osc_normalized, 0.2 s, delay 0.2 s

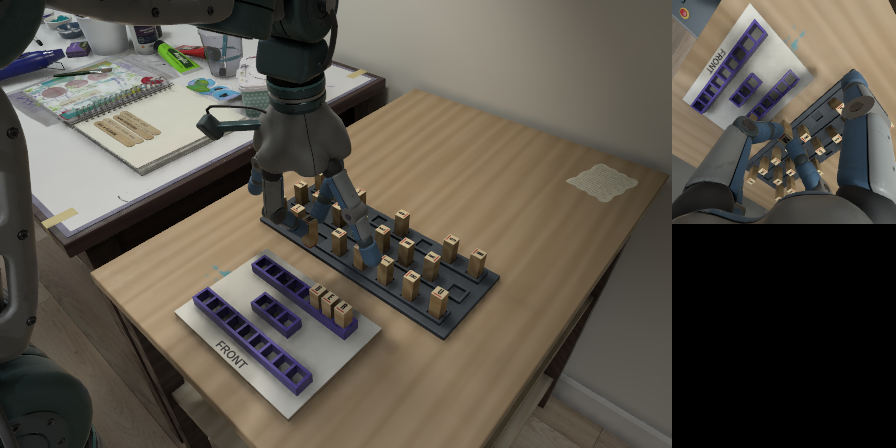R 544 -48 113, 1 0 -100, 100 0 1, 11, tips 0 -14 157, 102 0 154, 0 16 157, -103 0 154. Base. Camera 236 -398 499, 54 53 -65, 68 -73 -3

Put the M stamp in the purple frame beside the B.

[-0.061, -0.049, -0.025, 0.000, 0.000, 0.000, 1.00, 0.000, 0.000, 0.000, -0.007, 0.000, 0.003, 0.000, 0.000, 0.000, 0.000, 0.000, 0.000, 0.000, 0.000, 0.000]
